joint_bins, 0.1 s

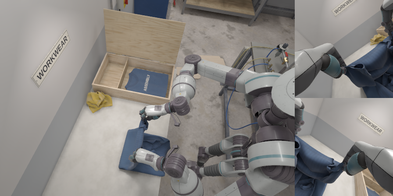R joints 72 37 -72 128 18 -90 74, 618 -6 1130, 34 4 -94, 93 8 35, 0, tips 19 54 151, 26 70 154, 6 66 153. L joints 26 25 -4 132 20 -88 15, 614 241 1130, 35 -2 -94, -93 9 -35, 0, tips 19 -52 151, 25 -70 154, 6 -66 153. Torso joints 559. Base. Camera 575 498 2146, 5 -54 -84, -98 -19 6

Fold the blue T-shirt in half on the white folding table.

128 129 128 131 127 126 129 0 128 128 128 128 128 128 128 128 128 127 128 129 131 128 127 129 0 128 128 128 128 128 128 128 128 128 128 129 128 128
